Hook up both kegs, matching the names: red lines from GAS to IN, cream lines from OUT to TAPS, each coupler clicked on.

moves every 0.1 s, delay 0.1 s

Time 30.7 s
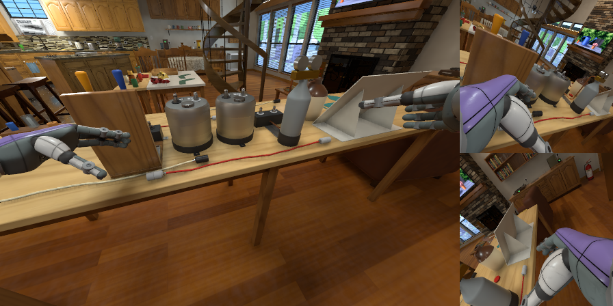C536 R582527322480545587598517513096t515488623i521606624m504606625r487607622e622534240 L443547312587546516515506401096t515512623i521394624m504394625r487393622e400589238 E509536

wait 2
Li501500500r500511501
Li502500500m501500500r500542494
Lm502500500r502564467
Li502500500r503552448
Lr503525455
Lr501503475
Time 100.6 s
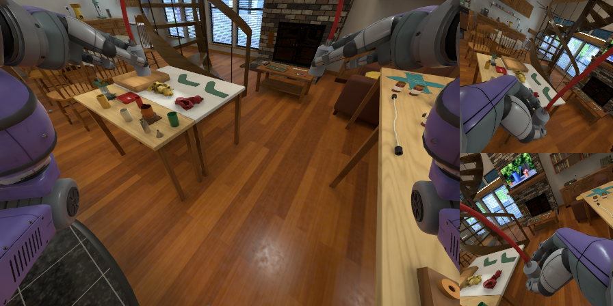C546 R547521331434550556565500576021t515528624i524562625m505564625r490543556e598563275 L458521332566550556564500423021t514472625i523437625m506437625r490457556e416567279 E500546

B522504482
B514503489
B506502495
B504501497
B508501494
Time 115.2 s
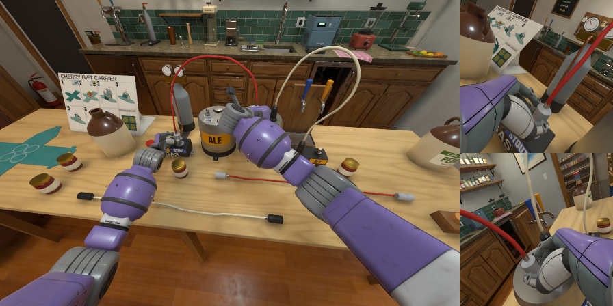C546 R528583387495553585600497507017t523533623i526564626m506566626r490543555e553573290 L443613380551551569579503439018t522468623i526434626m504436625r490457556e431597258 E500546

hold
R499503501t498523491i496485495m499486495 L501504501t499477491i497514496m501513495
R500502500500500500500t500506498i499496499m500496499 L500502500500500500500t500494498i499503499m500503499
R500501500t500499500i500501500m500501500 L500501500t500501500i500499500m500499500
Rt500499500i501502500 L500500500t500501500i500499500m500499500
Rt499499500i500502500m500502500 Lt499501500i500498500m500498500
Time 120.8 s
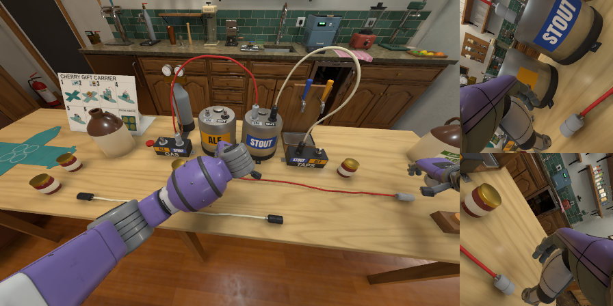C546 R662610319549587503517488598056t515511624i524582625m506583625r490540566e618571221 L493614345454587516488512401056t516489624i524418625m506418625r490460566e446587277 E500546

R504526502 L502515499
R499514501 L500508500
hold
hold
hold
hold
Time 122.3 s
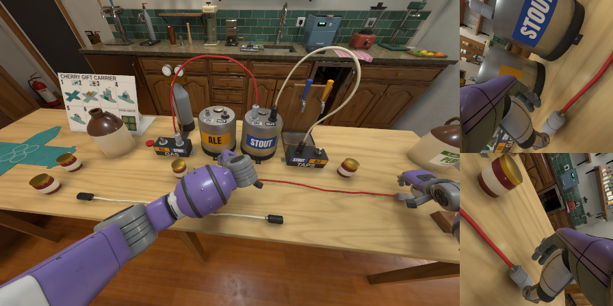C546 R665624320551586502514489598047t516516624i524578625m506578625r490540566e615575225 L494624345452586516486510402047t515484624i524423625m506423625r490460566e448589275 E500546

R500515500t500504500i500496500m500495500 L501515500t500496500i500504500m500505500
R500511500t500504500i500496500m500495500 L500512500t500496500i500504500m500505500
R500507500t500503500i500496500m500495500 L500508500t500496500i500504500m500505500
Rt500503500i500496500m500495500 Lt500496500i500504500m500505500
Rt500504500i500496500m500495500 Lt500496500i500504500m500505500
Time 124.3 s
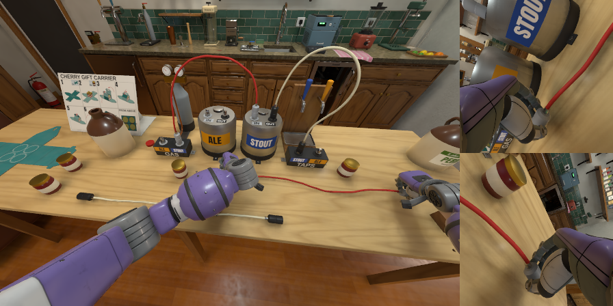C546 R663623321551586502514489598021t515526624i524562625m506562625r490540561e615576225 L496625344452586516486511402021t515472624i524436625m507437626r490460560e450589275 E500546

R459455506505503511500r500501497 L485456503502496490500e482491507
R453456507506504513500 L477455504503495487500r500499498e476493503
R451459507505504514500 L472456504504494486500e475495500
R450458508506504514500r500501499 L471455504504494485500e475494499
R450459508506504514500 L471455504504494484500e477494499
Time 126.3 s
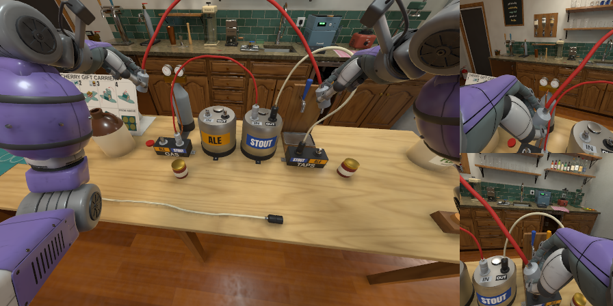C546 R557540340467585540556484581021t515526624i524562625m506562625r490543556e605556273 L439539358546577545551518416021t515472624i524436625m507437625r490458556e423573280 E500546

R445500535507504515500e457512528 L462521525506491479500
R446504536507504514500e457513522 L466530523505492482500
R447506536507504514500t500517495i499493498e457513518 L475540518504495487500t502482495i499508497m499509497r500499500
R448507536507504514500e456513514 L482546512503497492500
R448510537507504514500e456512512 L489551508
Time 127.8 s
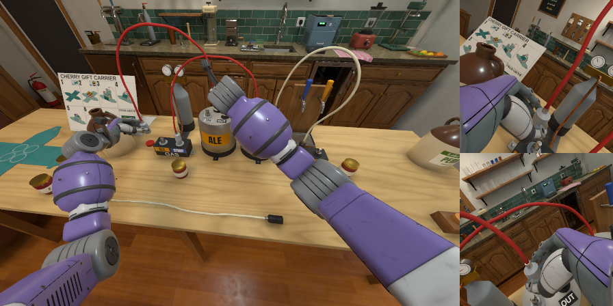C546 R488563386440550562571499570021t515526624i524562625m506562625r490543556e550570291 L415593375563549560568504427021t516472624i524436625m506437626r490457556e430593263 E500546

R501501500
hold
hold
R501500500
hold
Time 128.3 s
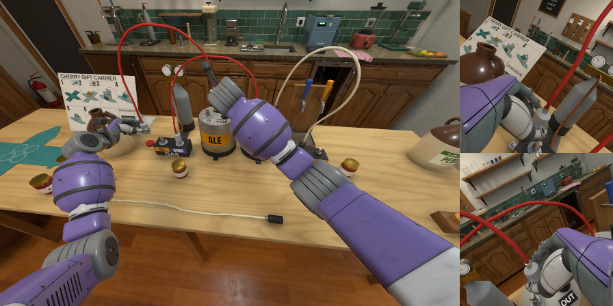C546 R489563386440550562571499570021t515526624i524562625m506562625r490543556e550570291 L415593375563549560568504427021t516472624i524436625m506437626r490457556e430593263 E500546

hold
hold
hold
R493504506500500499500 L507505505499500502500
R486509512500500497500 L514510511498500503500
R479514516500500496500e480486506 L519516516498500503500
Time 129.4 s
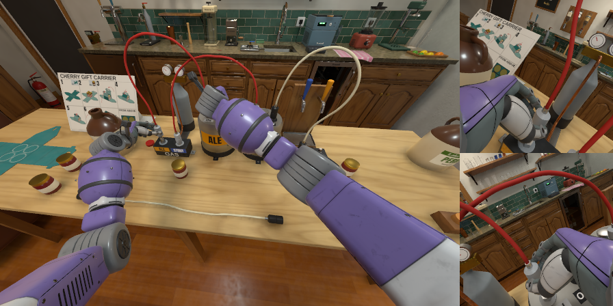C546 R480573393443554562571496570021t515527624i524563625m506562625r490543556e542563294 L423603382560555559567505426021t516472624i524436625m506437626r490457556e435593266 E500546

R500509500e503499500 L500509500
R501507500e503498500 L500507499
R501505500 L500504500
hold
R500502500
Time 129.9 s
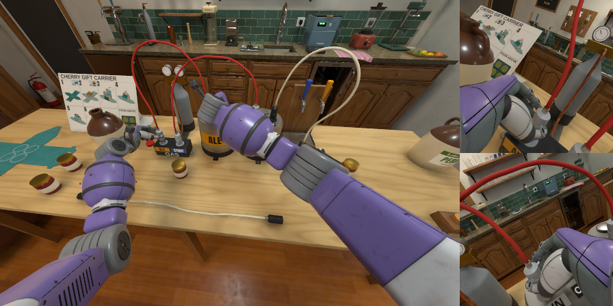C546 R480577393443554562571496570021t515527624i524563625m506562625r490543556e543562294 L423608383560554559568506426021t516472624i524436625m506437626r490457556e435593266 E500546

Lt500483495
hold
hold
hold
hold
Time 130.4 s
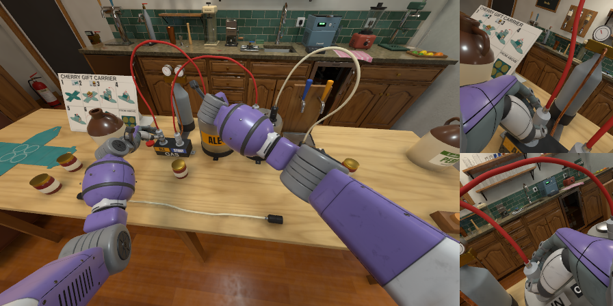C546 R480577393443554562571496570021t516527624i524563625m506562625r490543556e543562294 L423608383560555559568506426021t516472624i524436625m506437626r490457556e435593266 E500546

hold
R500504500t500526491i498487496m500488495 L500504500t501473490i498513496m500513494
R499508500t502536484i497482493m499483492 L501507500t502463484i497518494m499519491
R498512499t502537484 L501511499t502463483i497518493m499519490
R497516499t502537484i497480493m499481492 L502516499t502463483i497520492m499520490
R496517499i497480492m500481491 L503520499
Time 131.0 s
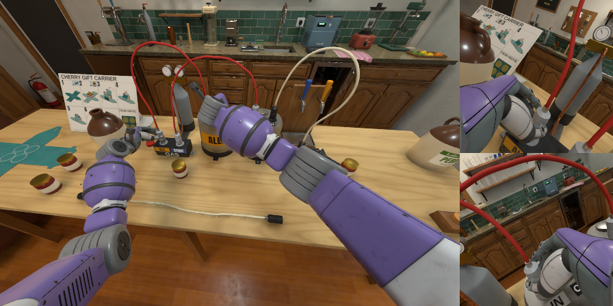C546 R480579393443554562571495570019t516528624i524563625m505562625r490543556e542563294 L423609383560554559568506427019t517470624i524436625m506437626r490457556e435593266 E500546

R496520498 L504520498
R496522499t503536484i495481493e498505498 L504522499
R495523499e500502500 L505523500t501463483i495519493
R496519499e500501500 L505522499
R496518500e499501500 L506522500
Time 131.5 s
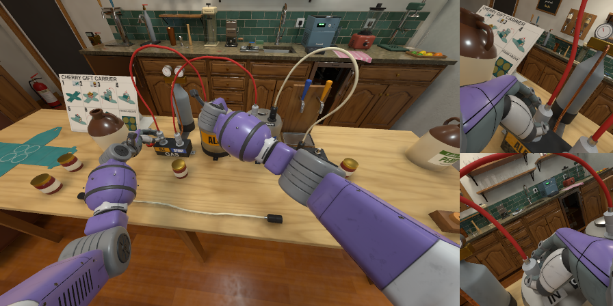C546 R479582393443553563571494570018t521532623i526566626m506564625r490543556e542564295 L422612383559553561568508427019t521469624i527435625m510437626r490457556e435594266 E500546

R496518501
R496516501 L505515501
R497511502 L504510502
R498506502 L504506502
R498506502 L503505502
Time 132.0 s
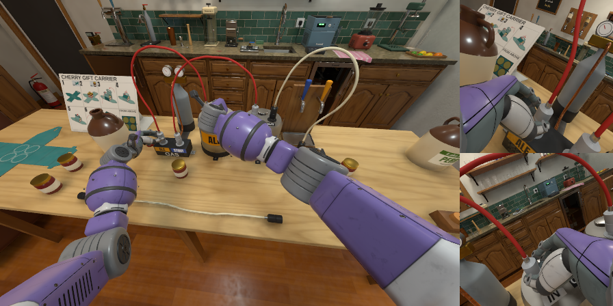C546 R479582393443553563571494570018t522532623i526566626m506565625r490543556e543563295 L422613382559553560568507427018t523468623i526434625m510436626r490457556e435594266 E500546

R498506502498500500500
R498507501
hold
R498507501t499525490i496483494m500483493 L503506501t498473489i496516495m496516493
R499505501499500500500t499509497i499494498m500494498 L502504501t499490497i499505499m498506498
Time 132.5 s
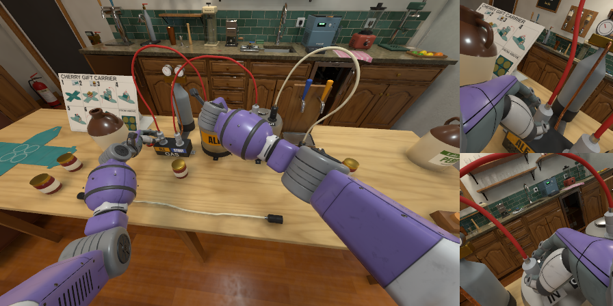C546 R479582392443554562571494570018t521532623i525566626m505565625r490543556e543563295 L423613382559554560568506427019t522469624i526434625m510436626r490457556e435594266 E500546

R499503500500500500500t500499500i500501500m500501500 L501502500499500500500t500501500i500499500m501500500
R500501500t500499500 L501501500500500500500t500501500i501499500m501499500
R500500500500500501500t500499500i500502500m500502500 L501501500t500501500i500498500m501499500
Rt500499500i500502500m500502500 L500500500t500502500i500498500m500498500
R500500499t499495500i500506499m500506500r500499502 Lt499506500i500495500m500494500r500501502
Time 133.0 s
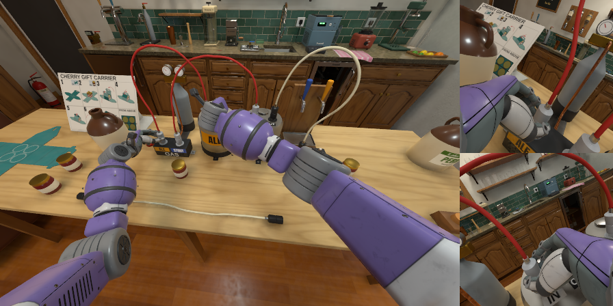C546 R479582392443554562571494570023t521529623i525568626m505567626r490543556e544563294 L423613381559554560568506427023t523471624i526432626m510434626r490457556e436594264 E500546

R503499497t496487501i499510499m500511500r500499505 L497498498t496512500i499491499m499488499r500501505
R507497493t495483501i499513499m501514500r500499505 L494496494t494515500i498487499m497485499r500501505
R513492486r500499506 L487493487t495512500r500501506
R519488479i499505500r500499505e532504498 L481491480t496507500i499495500m497495500r500501505
R525484473t499498500i499501500r500499504 L474492474r500501504
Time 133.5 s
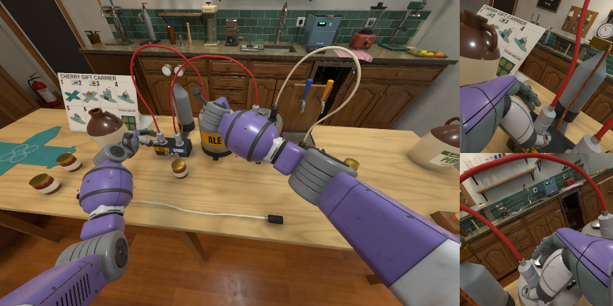C546 R482580389443553562571494570053t517513624i524581625m506581626r490541561e549565293 L420611379559554559568506427052t517485624i524419625m508418625r490458562e434595262 E500546

R528482470 L470495470
R523485475t499500500 L475498474
R514490483r500500501 L484500483500500500500r500500501
R508495492 L492502492
R503499498
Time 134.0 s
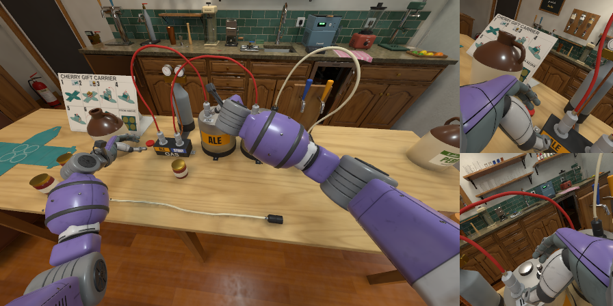C546 R494572376443553562571494570057t515511624i524583625m506583626r490540565e566567291 L408608366559554560568506427056t515488624i524417625m506417625r490459566e427598253 E500546

hold
hold
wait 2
R503503495499499497500 L497500497499501503500
R507506488497498493500 L493500493498503507500
R513511476494496487500e519495498 L488499486496505514500
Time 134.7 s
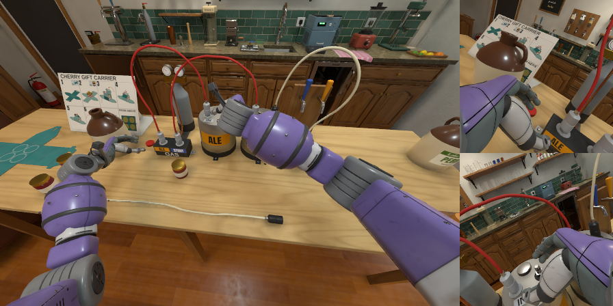C546 R495572375443555562570494571057t515511624i524583625m506583626r490540566e567567290 L407608365559556559568507427056t515488624i524417625m506417625r490459566e426597252 E500546

R519516466491495481500e524492496 L484499480494507519500
R525521457489493476500e527492494 L479498475493510524500
R527523451487492473500e526492494 L475498472492511528500
R527526449486492472500e522492495 L475500470491511529500
R528526448486492471500e518492495 L475500470491511530500
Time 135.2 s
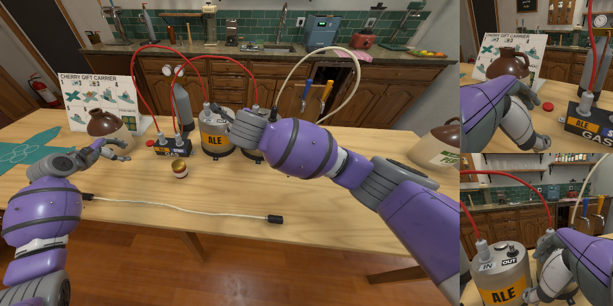C546 R506581355462580546559483579057t515511624i524583625m506583626r490540566e579564288 L397609354541580545551521417056t515488624i524417625m506417625r490459566e414594244 E500546

R528526449486492471500e514494495 L477500471491512529500
R528527448486491471500e510496496 L476501470490512529500
R527527448486491471500e506498498 L476501470491511529500
R525527449486492471500e502490504 L477502470491511528500
R522525454487493474500e496466516 L479501474492510525500
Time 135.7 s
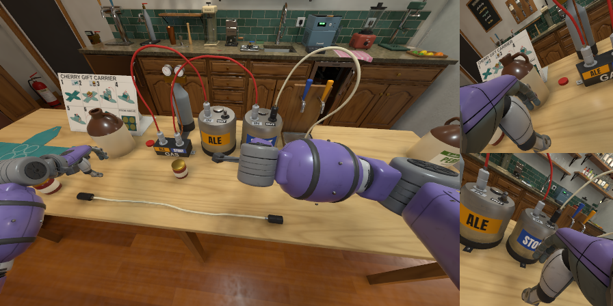C546 R522596327504598521535478591057t515511624i524583625m506583626r490540566e587561285 L382610337498597525519525405056t515488624i524417625m506417625r490459566e401587231 E500546

R520522460489494478500e488450524 L481501477493508522500
R522524462490495478500e479453524 L483505478493508522500
R522530463490495479500e470472519 L482512477493509522500
R519534467491495481500e469489514 L483518478494508520500
R510530481494498489500e478504507 L491522487497504512500
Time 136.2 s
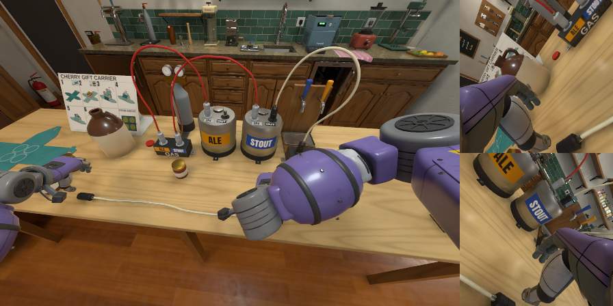C546 R535610304543590506516486598057t515511624i524583625m506583626r490540566e579543295 L370612323460590516493514401056t515488624i524417625m506417625r490459566e394581219 E500546

R503521494e489508502 L497519496499501504500
R501512500 L500512500
hold
hold
hold
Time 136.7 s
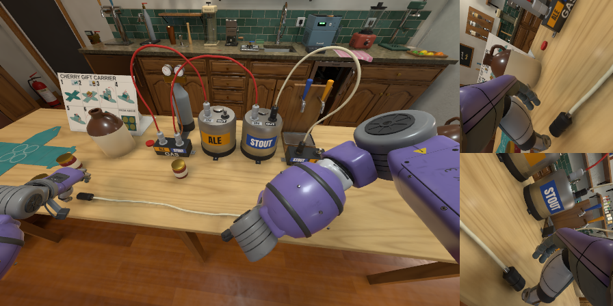C546 R538619299551586502513490599057t515511624i524583625m506583626r490540566e573545297 L367619320451586515488511401056t515488624i524417625m506417625r490459566e396582215 E500546

hold
R499500500
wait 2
R501508500500499500500t500501500i500499500m500498500 L501508500t500499500i500501500m500501500
R502515500t500505500i500495500m500494500 L501515500t500495500i500505500m500505500
R502519500 L501519500
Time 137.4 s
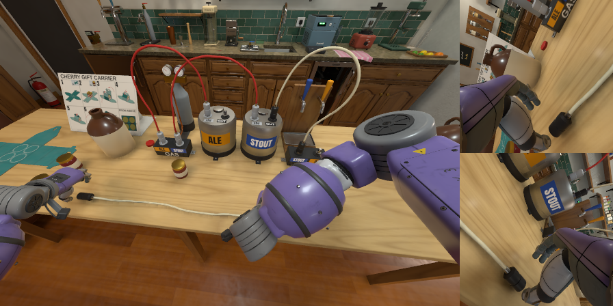C546 R538620299551586503512490599056t515511624i524582625m506582626r490540566e573546297 L368620320451586515488511401056t515488624i524418625m506418625r490459566e396582216 E500546

R501519500501500500500t500505500i500495500m500494500 L500519500t500495500i500505500m500505500
R501518500t500504500i500495500m500494500 L500518500500501499500t500496500i500505500m500505500
R500516500t500504500i500495500m500494500 L500515500t499496500i500505500m500505500
R500511500t500504500i500495500m500494500 L500511500500500500500i500505500m500505500
R500507500t500504500i500495500m500494500 L500508500t500497500i500504500m500505500
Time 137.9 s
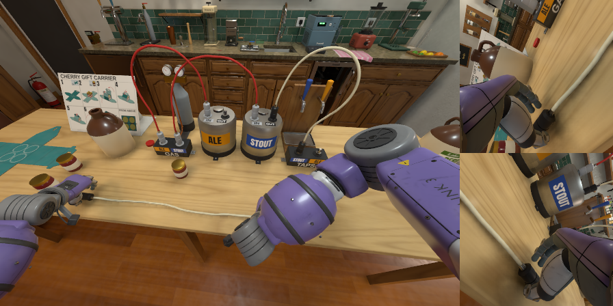C546 R539630299551586503512489599041t515518624i524574625m506573626r490540566e572552295 L368629320452586515487511401041t515482624i524426625m506426625r490459566e398585216 E500546

R500503500t500504500i500495500m500494500 L500503500t500497500i500504500m500505500
Rt500504500i500495500m500494500 Lt500496500i500504500m500505500
Rt500504500i500495500m500494500 Lt500496500i500504500m500505500
Rt500505500i500495500m500494500 Lt500496500i500504500m500505500
Rt500505500i500495500m500494499 Lt500496500i500504500m500505500
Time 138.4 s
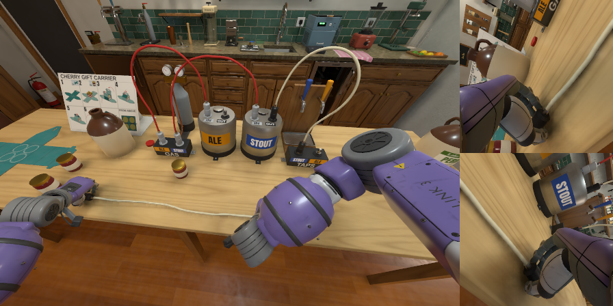C546 R539631299551586503512489599027t515523624i524567625m506564626r490540566e571553295 L368632320452586515488511401029t515477624i524432625m506433625r490459566e399586216 E500546

Rt499500500i500495500m500499499 Lt500496500i500504500m500505500
Ri500495500 Lt500501500i500504500m500500499
Rt500505499i500499500m500496499 Li500505500m500500499
Rt501514497i499497499m500493498r500500498 Lt500496499i499501500m500503499
Rt502520495i499495498m500491497r500500497 Lt501488498i499502499m500506499r500500498
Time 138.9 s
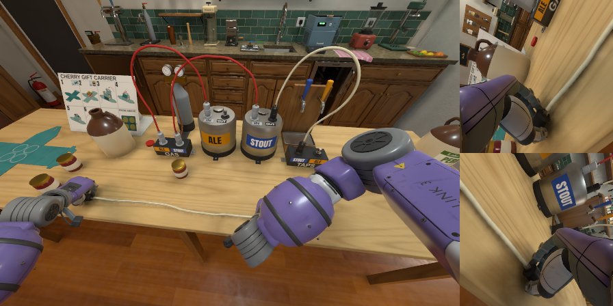C546 R539631299551586503512489599024t515523625i524561626m506562626r490540566e571553295 L368632320452586515488511401025t515476624i524437625m506436625r490459566e399586216 E500546

Rt502521495i499492497m499490496 Lt502482496i499505498m499508498r500500497
Rr500500497
Rr500500497 Lt501484496i499507498m499509497r500500497
Re504504498 Li499508498r500500497
Rr500500497e511513492 Lt501484496
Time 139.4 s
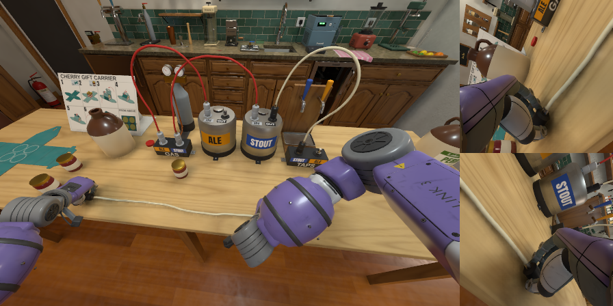C546 R539631299551586503512489599021t516526625i524562625m506562626r490541562e571553295 L368632320452586515488511401021t515473624i524437625m506438625r490459563e399586216 E500546

Re516520487 Lr500500497
R500501500e516521485 Lt501483495m500509496
Ri498491497r500501497e511514490 Lt501482495r500499497
Lr500499497
hold
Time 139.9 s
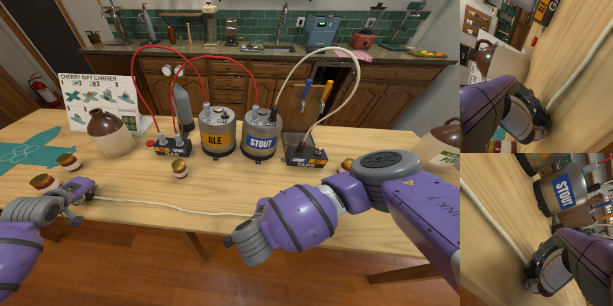C546 R539632300551586503512489599021t515526625i524562625m506562626r490541558e577562290 L368632320452586515488511401021t515473624i524437625m506438625r490459559e399586216 E500546

Ri499491497r500501499
Lr500499499
R500500500 L500500500
R499496500 L501495500
R498489500e498490506 L502489500
R497478502e493475513 L505478500
R497470503500500501500e493465515 L509467500500499499500
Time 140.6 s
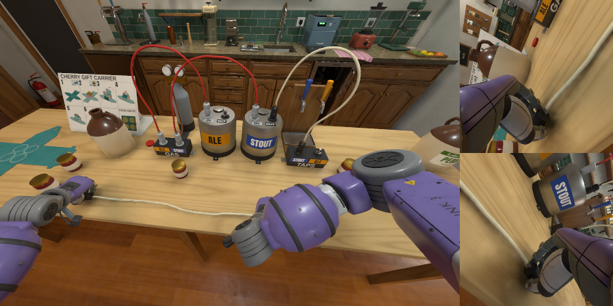C546 R539629299551586503512489599021t516526625i523562625m506561626r490542556e577560290 L368629320452586515488511401021t515473624i524437625m506438625r490457556e399585216 E500546

R504468508501502504500e507465508 L519457501502496495500
R513472513502505507500e524471499 L530453502503493491500
R523480517503506510500e538477489 L540452503505490487500
R530487520504507512500e546480480 L547453504506487483500
R532491522505508513500e548481475 L550454505507486482500
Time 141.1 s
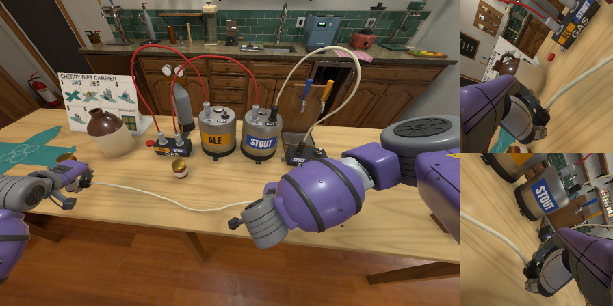C546 R543615304543590503518488598021t516526625i524562625m506561626r490542556e585544292 L381608320461591515499516401021t515473624i524437625m506438625r490457556e399585217 E500546

R533493522505508514500 L550455505507486482500
R532493521506508514500 L549460506506486482500
R533491522508508514500 L550460509507486481500
R532491522509508514500 L550465514508486482500
R532491521510508515500t500519495m500490496r500501500e530492463 L550471518509487483500
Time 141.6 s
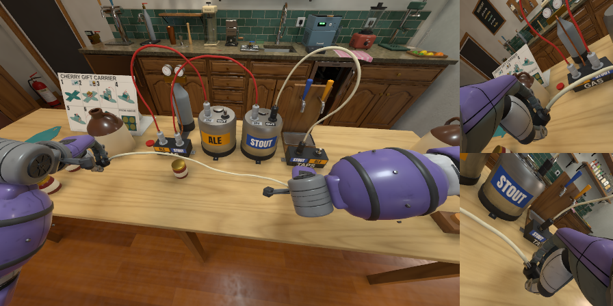C546 R559611316520598509536485592021t516526625i524562625m506561626r490542556e608537276 L408585324488597521531524408021t515473624i524437626m506438625r490457556e406591235 E500546

R532490522511509516500 L552475523510487483500
R532490521512509517500 L553480527511487483500
R531489521513509517500 L553485532512487483500
R530489521514509517500 L552489535512488484500
R530489521515510517500 L553491537513488484500
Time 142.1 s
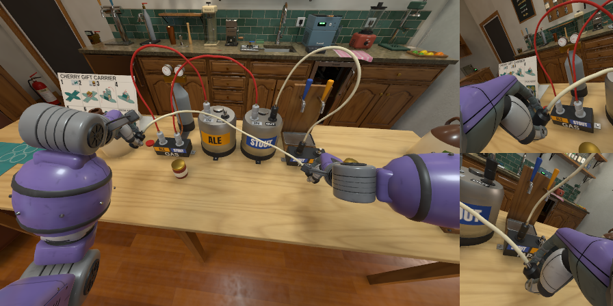C546 R574606328494596527555480581021t515526625i524562625m506561626r490543556e621535256 L436573337510592539559526424021t515473624i524437626m506438625r490457556e426594258 E500546

R530490521515510517500 L552492537513488484500e531495521
R529490521515510517500 L552493537513488485500e512487523
R529489521516511517500 L553493539514488484500e508481527
R528490521516511517500 L553494538514488484500e512479529
R528490521515510517500 L552494537513488484500e521478528
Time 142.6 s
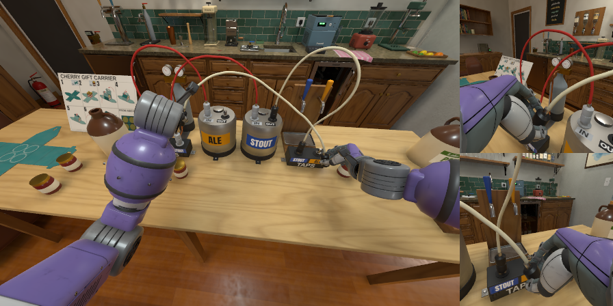C546 R590600341474579555575481563021t515526625i523562625m506561626r490543556e626536245 L465568359523574563581521445021t515473624i524437626m506438625r490457556e441590272 E500546

R528491521515510517500 L551494537513488484500e530477527
R526490520514509516500 L549494535512489485500e537478522
R517494515511507513500e499513498 L536496526509492489500e533484514
R512496510508505509500e499519494 L524497517506495492500e525490508
R507499503e500513494 L511500508503497495500
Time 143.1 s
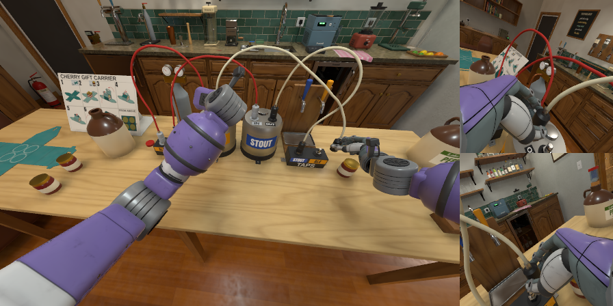C546 R602594353465553577588491547021t515526625i523562625m506561626r490543556e625539244 L491564377524553581594508467021t515473624i524437625m506438625r490457556e456579284 E500546

R503497501 L503500502501499498500
R501498500500501500500
R500500500
hold
hold
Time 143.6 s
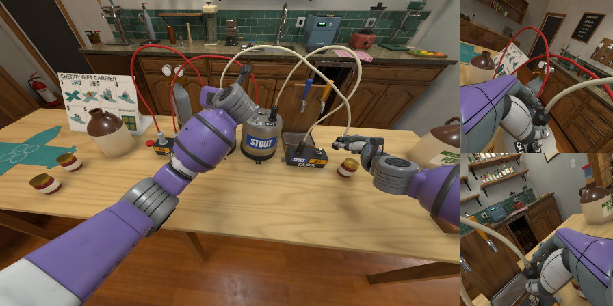C546 R604593354465550579590493544021t515526625i523562625m506561626r490543556e626542243 L494563379524550583595505469021t515473624i524437625m506438625r490457556e460578285 E500546

hold
hold
hold
Re500507496 Lt500483495i498508497m500510496
Re499512495
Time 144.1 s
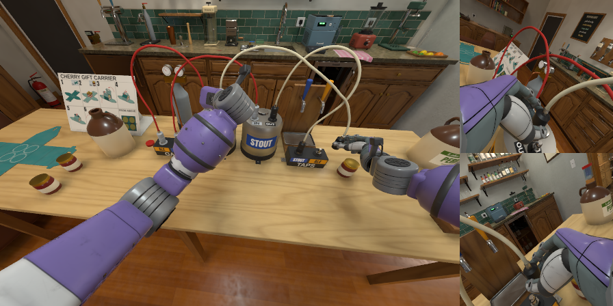C546 R604593354465550579590493544021t515526625i523562625m506561626r490543556e626542243 L494563379525550583595505469021t515473624i524437625m506438625r490457556e460578285 E500546

Re499513493
Re499512494
Re498514494
Re498514493
R500499500501500500500e497516493 Lt503482496i499506498
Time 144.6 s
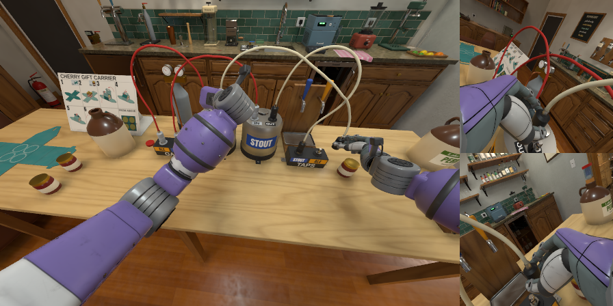C546 R604593354465550579590493544021t515526625i523562625m506561626r490543556e625549240 L494563379525550583595505469021t513474624i523438625m507438625r490457556e460578285 E500546

Re496519493
Re495521492
Re493523492
Re491526491
Re488529491
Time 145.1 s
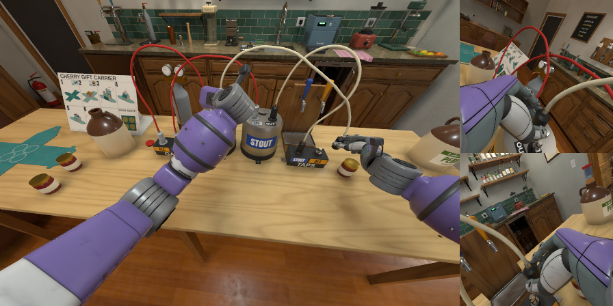C546 R604593354465550579589493544021t515526625i523562625m506561626r490543556e623559235 L494563379525550583595505469021t514474625i523438625m507438625r490457556e460578285 E500546

Re485531492
Re482533493
Re479533495
R499500501e476534496
Re473534498
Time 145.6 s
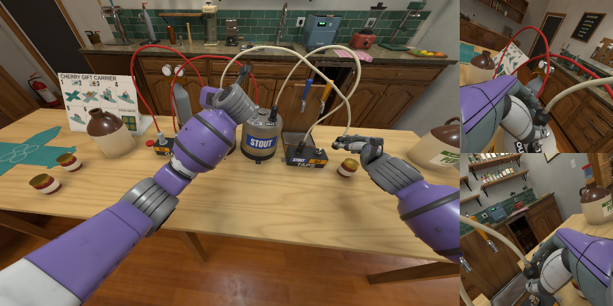C546 R604593354465550579590493544021t515526625i523562625m506561626r490543556e615575231 L494564379525550583595505469021t514474625i523438625m507438625r490457556e460578285 E500546

Re471533500
Re468532502
R500499500e466529505
Re463527507
Rt502519494e470519507
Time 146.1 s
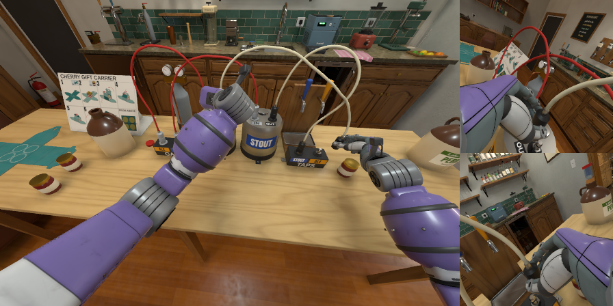C546 R604593354465550579590493544021t515526625i523562625m506561626r490543556e599592232 L494563379525550583595505469021t514474625i523438625m507438625r490457556e460578285 E500546

hold
hold
hold
R496504508499500500500 L502504509499500499500
R492509517498500500500 L505510518498500499500e503489509
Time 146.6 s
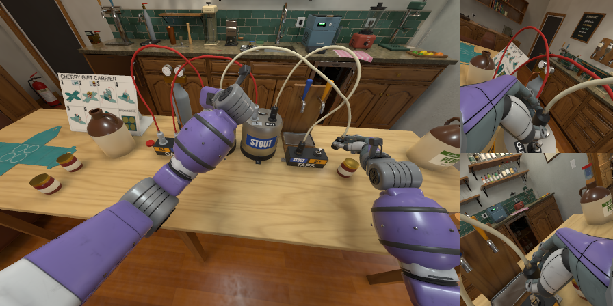C546 R604594354465550579590493544021t515526624i524562625m506561626r490543556e591597234 L494564380525550583595505469021t514474625i523438625m507438625r490457556e460578285 E500546

R489514523497500500500 L507516524497500499500e503483512
R489517523497500501500 L506518525496500499500e503482512
R492517516 L504518517e501487508
R496518507499500500500 L501519507e498497502
R499515501 L500515501
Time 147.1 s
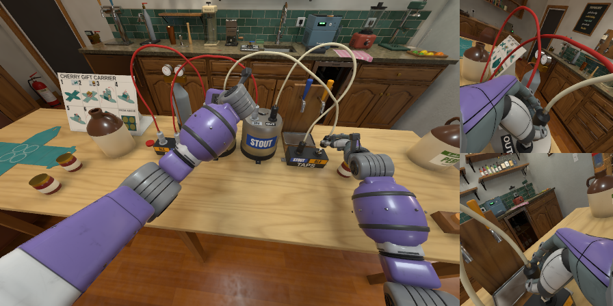C546 R600601363465553577590495544021t515526624i524562625m506561626r490543556e587597243 L496572390525553581595502469021t515474625i523438625m507438625r490457556e461571290 E500546

R500513499 L500513500
R500509500 L500509500
R500507500 L500507500
L500504500t502482495i500506498m499511495
hold
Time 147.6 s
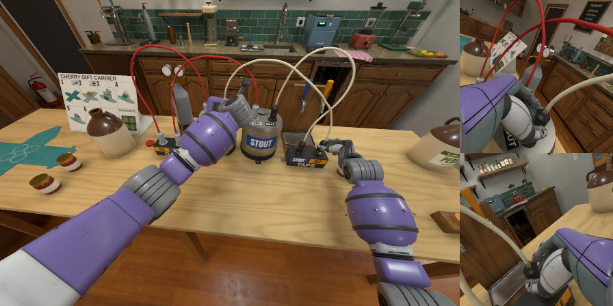C546 R600607364465553577590495544021t515526624i524562625m506561626r490543556e585598242 L496578390525553581595502469021t515474625i523438625m507438625r490457556e461572289 E500546

hold
L500501500
hold
hold
hold
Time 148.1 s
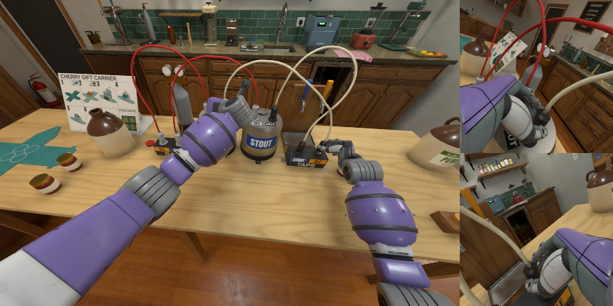C546 R600607364465553577590495544021t516526624i524562625m506561626r490543556e585598242 L496578390525553581595502469021t515474625i524438625m506439625r490457556e461573289 E500546

hold
hold
R499504500t501523493i498489496m500488495 L501504500t501478493i498508498m499512494
R499507500t503534487i497483493m499483492 L501507500t503467487i497514495m499518491r500500501
R498511500t504539483i497480492m499480490 L502511500t504462483i497517494m499520489
R496516499 L503515500t503462483i497519493m499521489
